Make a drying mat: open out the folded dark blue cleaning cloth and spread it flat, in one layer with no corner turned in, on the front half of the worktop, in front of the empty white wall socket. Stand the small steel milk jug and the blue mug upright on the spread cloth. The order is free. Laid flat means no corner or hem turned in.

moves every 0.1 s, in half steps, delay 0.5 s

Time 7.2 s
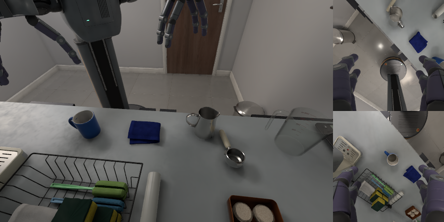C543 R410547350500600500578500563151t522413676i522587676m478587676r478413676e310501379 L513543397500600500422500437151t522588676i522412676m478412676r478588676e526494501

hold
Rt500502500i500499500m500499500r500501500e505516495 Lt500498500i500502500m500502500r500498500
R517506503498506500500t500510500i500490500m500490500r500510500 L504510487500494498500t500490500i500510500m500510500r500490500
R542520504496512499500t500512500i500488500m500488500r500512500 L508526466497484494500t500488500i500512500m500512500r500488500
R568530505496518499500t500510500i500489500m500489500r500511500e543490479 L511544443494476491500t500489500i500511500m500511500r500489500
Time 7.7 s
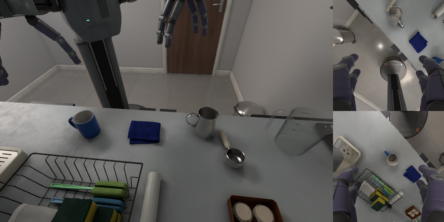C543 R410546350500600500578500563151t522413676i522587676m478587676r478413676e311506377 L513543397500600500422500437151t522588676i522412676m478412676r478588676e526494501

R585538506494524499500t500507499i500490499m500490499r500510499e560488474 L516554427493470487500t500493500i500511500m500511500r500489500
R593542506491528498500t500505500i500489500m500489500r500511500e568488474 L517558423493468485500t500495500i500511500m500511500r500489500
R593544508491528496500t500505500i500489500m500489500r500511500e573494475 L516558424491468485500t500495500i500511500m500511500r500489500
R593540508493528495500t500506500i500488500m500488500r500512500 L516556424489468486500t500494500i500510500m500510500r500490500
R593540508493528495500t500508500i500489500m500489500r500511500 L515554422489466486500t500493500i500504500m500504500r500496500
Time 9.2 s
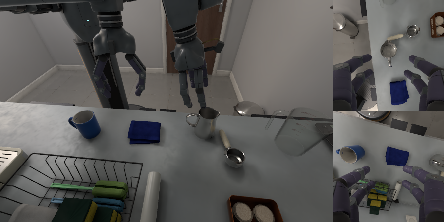C543 R465572354499599485599503510080t522445676i522545676m478545676r478455676e359508366 L524579355529596496479503402093t522560677i522448676m478448676r478552676e506506464

R503516495498508500500t500501500i500499500m500499500r500501500e514588511 L504510499e497504496
R501516496498508500500t500504499i500495499m500495499r500505499e512552510 L504508499500498500500e495500497
R504512499498506498500t500515497i500483495m500483495r500517495e509526506 L502506500500496498500e495502497
R507510503498504500500t500504500i500502500m500502500r500499500e511524506 L502506500e498504498
R509510502498504500500e514530509 L502508500498498498500
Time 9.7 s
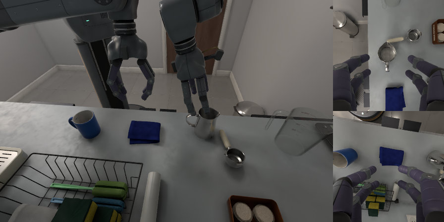C543 R470576355500599483600501505052t522462676i522533676m478533676r478466676e366523366 L526583354532595496485501401098t522558676i522442676m478442676r478558676e505508462

R510512500498504500500i500511503m500511503r500489503e513536512 L504508499498496498500
R508522500498506498500e516550517 L504506499
R506540501496512499500e518576529
R505542503496512499500e518572531
R502522502e510538518
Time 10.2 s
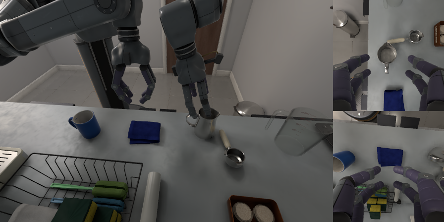C543 R472579355499598482600501499028t522473674i522521673m478521673r478479673e369538368 L527585354533594497488501401098t522558676i522441676m478441676r478558676e504509461

R500504500498502500500 L500500502
hold
hold
R496514489 L506516501
R493534473500502500500 L513532504
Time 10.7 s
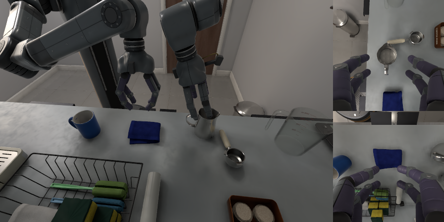C543 R474587355498598480600500491044t522468676i522532676m478532676r478468676e373553374 L527587353534594496489500401098t522558676i522441676m478441676r478558676e503509461

R490554459500504500500 L515546505
R488564449 L517552505502500500500
R486568452500502500500 L517550503
R488568458498504500500 L515542501
R492560471 L514538499
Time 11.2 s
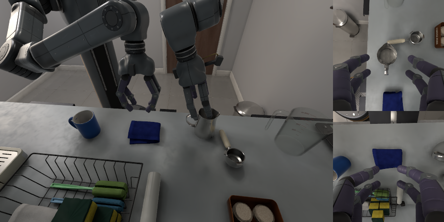C543 R473589354498598479599500490044t522468676i522532676m478532676r478468676e373555375 L528588354534594496489500401098t522558676i522441676m478441676r478558676e504510461

R497550482 L514538499
R498546492 L512536500
R498540498 L512532500
R498522500 L508518498
hold
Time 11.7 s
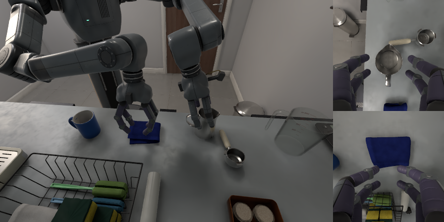C543 R470606341496598479599501486044t522468676i522532676m478532676r478468676e370558376 L532601355534594497490501401098t522558676i522441676m478441676r478558676e503516460

R500500500
hold
hold
hold
R500502500
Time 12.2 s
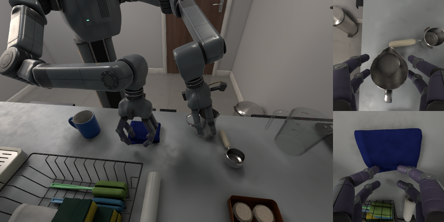C543 R470618339497598479599501486044t522468676i522532676m478532676r478468676e369561377 L536610354534594497490501401098t522558676i522441676m478441676r478558676e501522458

R500506502
R500510502
R500512500
R500512500
R498512500
R500500500i500501500
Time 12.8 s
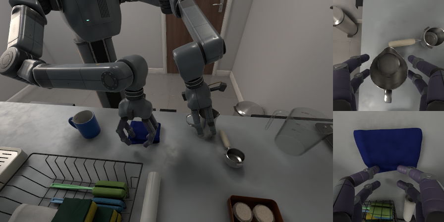C543 R470618339497598479599500486044t522468676i522532676m478532676r478468676e369561377 L536610354534594497489501401098t522558676i522441676m478441676r478558676e501522458

R500498500t500499501
hold
hold
Ri500502501
hold
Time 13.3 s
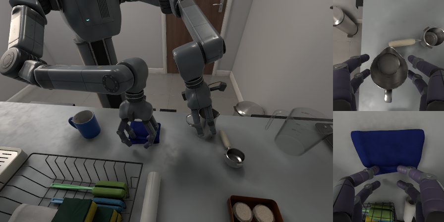C543 R470620339497598479599500486044t522468675i522531676m478532676r478468676e369562378 L536609354534594497489501401098t522558676i522441676m478441676r478558676e501522458

hold
R500504500
R498506500t500498500
hold
Ri500502501
R500506500500500500500
hold
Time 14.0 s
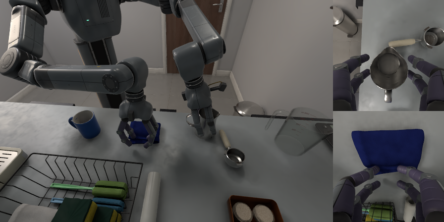C543 R470620339497598479599500486044t522468676i522532676m478532676r478468676e369562378 L536610354534594497489501401098t522558676i522441676m478441676r478558676e501522458

Rt500502500i500498500m500497500r500503500 Lt500496500i500502500m500502500r500497500
Rt500504500i500495500m500495500r500505500 Lt500494500i500504500m500504500r500496500
Rt500504500
Rt500504500i500495500m500495500r500505500 Lt500497500i500504500m500504500r500496500
Rt500504500i500495500m500495500r500505500 Lt500496500i500504500m500504500r500496500
Rt500504500i500495500m500495500r500505500 Lt500496500i500504500m500504500r500496500
Rt500504500i500495500m500495500r500505500 Lt500496500i500504500m500504500r500495500
Rt500504500i500495500m500495500r500505500 Lt500495500i500505500m500505500r500495500
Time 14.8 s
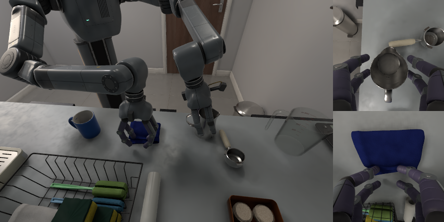C543 R470620339497598479599500486042t522470676i522531676m478530676r478470676e369562378 L536609354534594497489501401093t522555676i522443676m478443676r478556676e501522458

Rt500504500i500496500m500495500r500505500 Lt500495500i500505500m500505500r500495500
Rt500504500i500496500m500495500r500505500 Lt500495500i500505500m500505500r500495500
Rt500504500i500496500m500495500r500505500 Lt500495500i500505500m500505500r500495500
Rt500504500i500496500m500495500r500505500 Lt500495500i500505500m500505500r500495500
Rt500504500i500496500m500495500r500505500 Lt500495500i500505500m500505500r500495500
